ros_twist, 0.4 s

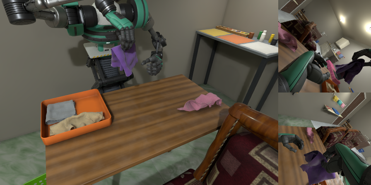R 499 -66 304, 1 0 -100, 82 57 1, 1, tips 15 42 122, 21 58 125, 4 58 124, -12 54 122, -27 56 109. L 467 53 180, 25 -96 9, -97 -25 1, 24, tips 15 -27 124, 21 -66 125, 4 -67 125, -13 -67 122, -28 -69 109. Base. Camera 1140 -333 541, -73 38 -56, 46 89 1

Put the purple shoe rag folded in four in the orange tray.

right_twist: {linear: {x: 0.000, y: 0.000, z: 0.000}, angular: {x: 0.00, y: 0.00, z: 0.00}}
right_gripper: {position: 0.000}
right_thumb: {thumb_x: 0.000, thumb_y: 0.000, thumb_z: 0.000}
right_index: {index_x: 0.000, index_y: 0.000, index_z: 0.000}
right_middle: {middle_x: 0.000, middle_y: 0.000, middle_z: 0.000}
right_ring: {ring_x: 0.000, ring_y: 0.000, ring_z: 0.000}
right_little: {little_x: 0.000, little_y: 0.000, little_z: 0.000}
left_twist: {linear: {x: -0.006, y: -0.031, z: -0.014}, angular: {x: -0.16, y: -0.04, z: 0.14}}
left_gripper: {position: 0.018}
left_thumb: {thumb_x: 0.001, thumb_y: -0.009, thumb_z: -0.002}
left_index: {index_x: 0.000, index_y: 0.003, index_z: 0.000}
left_middle: {middle_x: 0.000, middle_y: 0.000, middle_z: 0.000}
left_ring: {ring_x: 0.000, ring_y: 0.002, ring_z: 0.000}
left_little: {little_x: 0.000, little_y: 0.003, little_z: 0.000}
cmd_vel: {linear: {x: 0.000, y: 0.000}, angular: {z: 0.000}}
